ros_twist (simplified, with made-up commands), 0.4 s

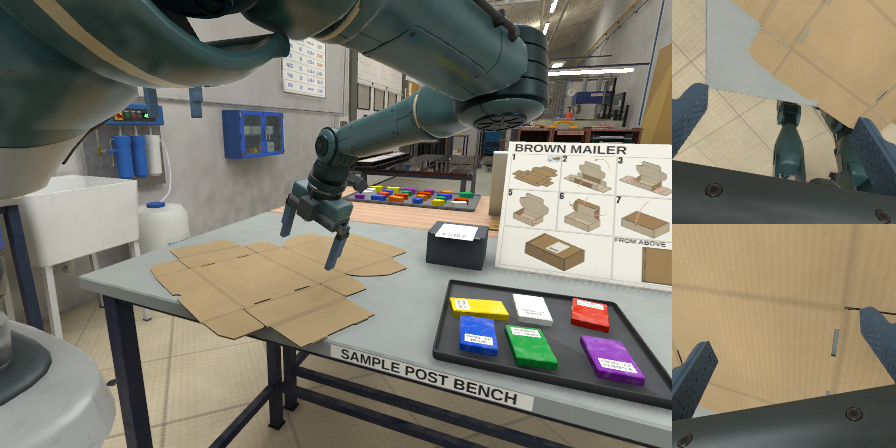R 492 -26 932, 10 36 -93, -15 -92 -37, 110. L 443 247 1184, 0 0 -100, 0 -100 0, 110. Base. Camera -108 -389 1157, 87 43 -25, 45 -89 0

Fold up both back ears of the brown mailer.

right_twist: {linear: {x: 0.010, y: -0.116, z: 0.020}, angular: {x: -0.52, y: 0.25, z: -0.36}}
right_gripper: {position: 0.110}
left_twist: {linear: {x: 0.000, y: 0.000, z: 0.000}, angular: {x: 0.00, y: 0.00, z: 0.00}}
left_gripper: {position: 0.110}
cmd_vel: {linear: {x: 0.000, y: 0.000}, angular: {z: 0.000}}
